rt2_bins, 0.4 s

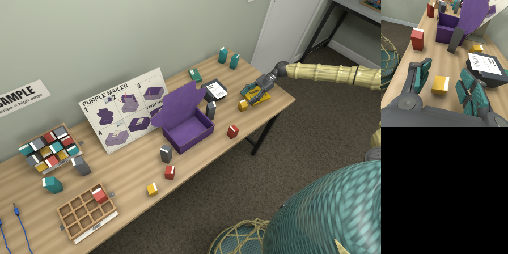R 679 -448 108, 18 80 -58, 97 -22 0, 66. Base. Camera 253 371 1053, 41 -38 -83, -64 -77 4

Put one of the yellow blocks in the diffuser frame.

0 131 133 112 129 129 126 105 128 128 128
